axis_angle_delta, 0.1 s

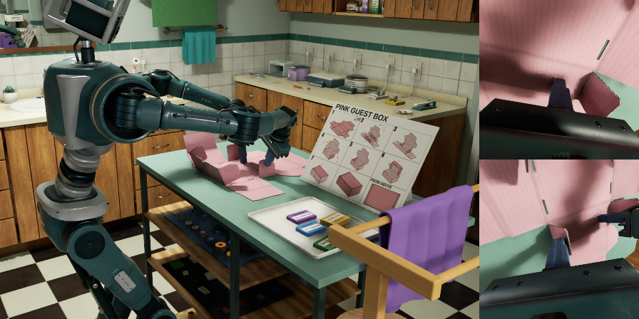R 597 -113 58, 2 46 -89, 3 89 46, 0. L 609 57 16, 16 0 -99, 2 100 0, 0. Base. Camera -438 -1459 641, 53 78 -32, 83 -56 0

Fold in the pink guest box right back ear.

right position: 0.1 1.7 -0.4; rotation: 1.00 0.03 0.01 0.7; gripper: 0.0
left position: 0.0 -0.2 -0.8; rotation: -0.93 0.35 -0.15 0.3; gripper: 0.0
base: 0.0 0.0 0.0
